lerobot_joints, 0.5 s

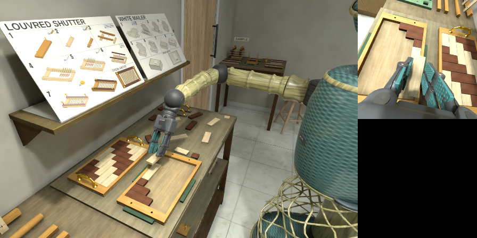R joints 91 31 90 100 88 55 5, 799 97 97, 25 53 -81, 91 -42 0, 32. Torso joints 519. Camera 617 797 634, 11 -87 -47, -99 -13 0
{"j1.pos": 91.4, "j2.pos": 31.2, "j3.pos": 90.2, "j4.pos": 100.0, "j5.pos": 88.4, "j6.pos": 55.2, "j7.pos": 4.9, "grip.pos": 28, "t1.pos": 518.5}

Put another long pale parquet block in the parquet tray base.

{"j1.pos": 88.9, "j2.pos": 23.0, "j3.pos": 90.7, "j4.pos": 95.6, "j5.pos": 87.1, "j6.pos": 54.4, "j7.pos": 2.9, "grip.pos": 20, "t1.pos": 522.3}
